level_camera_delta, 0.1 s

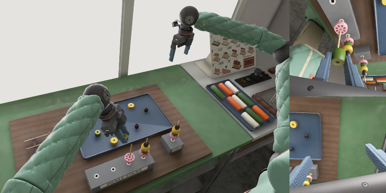R 252 611 1000, 0 100 0, 73 0 69, 110. L 9 697 524, 50 86 -7, 14 0 99, 26. Base. Camera 1809, 8 67 73, 99 -12 0

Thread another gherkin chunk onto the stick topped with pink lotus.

R501500500 L522502497500500500498 B500500500
